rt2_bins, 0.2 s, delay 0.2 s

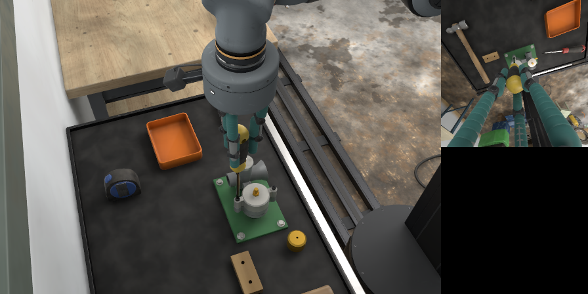R 690 33 1203, -1 -3 -100, 41 -91 2, 31. Base. Camera 850 456 1775, -18 -60 -78, -95 32 -2

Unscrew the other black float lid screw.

0 127 128 128 129 127 218 253 128 128 128
